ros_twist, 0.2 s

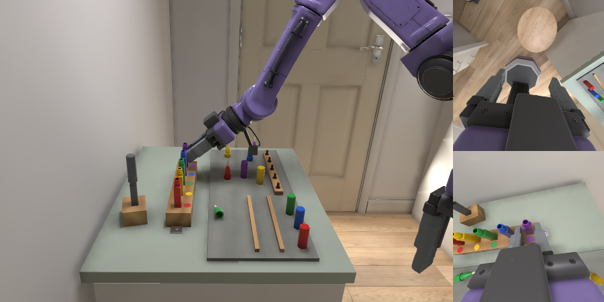R 446 -632 69, 64 -43 -64, -55 -83 0, 26. L 475 -7 165, 0 0 -100, 0 -100 0, 94. Camera 834 57 421, -54 -74 -40, -82 58 3

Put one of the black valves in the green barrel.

right_twist: {linear: {x: -0.065, y: 0.048, z: 0.071}, angular: {x: 0.05, y: 0.00, z: 0.00}}
right_gripper: {position: 0.026}
left_twist: {linear: {x: 0.000, y: 0.000, z: 0.000}, angular: {x: 0.00, y: 0.00, z: 0.00}}
left_gripper: {position: 0.094}
